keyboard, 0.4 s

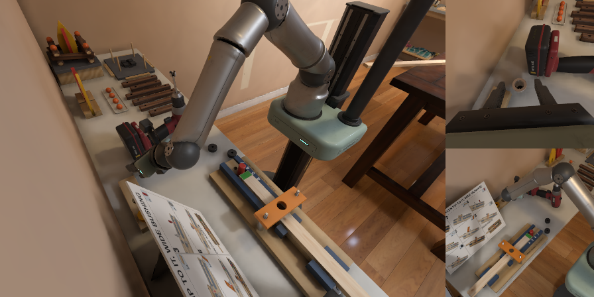R -204 513 432, -65 64 41, 53 -1 85, 57. Base. Camera 588, 6 71 70, 100 -8 0

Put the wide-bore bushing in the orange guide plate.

> a7 f1 w2 e1
